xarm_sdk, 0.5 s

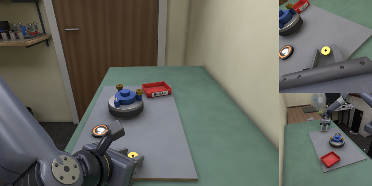R 562 -306 28, 63 55 -54, 66 -75 1, 38. Camera 496 -613 365, 25 85 -46, 95 -30 -3
arm.set_servo_cartesian([562.1, -305.9, 28.2, 178.7, -57.0, 42.4])
arm.set_gripper_position(291)

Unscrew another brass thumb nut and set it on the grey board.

arm.set_servo_cartesian([563.0, -291.3, 66.9, 188.0, -50.9, 34.0])
